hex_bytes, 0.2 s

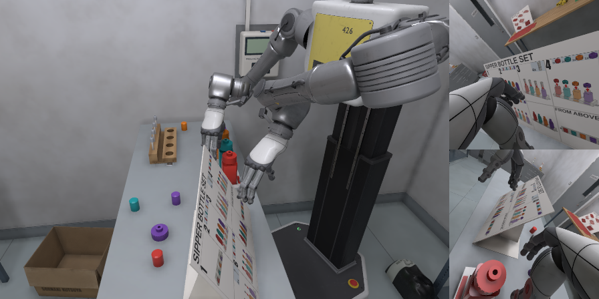R -28 522 869, 0 100 0, -30 0 -95, 65, tips 12 10 134, 26 92 135, 7 92 135, -11 43 71. L 91 488 630, 0 100 0, 68 0 74, 104, tips 9 10 133, 25 -112 135, 6 -113 135, -11 -113 131. Base. Camera 696, 0 51 86, 100 -1 0

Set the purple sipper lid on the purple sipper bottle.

5F09568B781280577E5DD8008008008008008008008008008008008008067FB802800800800000800800800800800800800800800800800800800800800
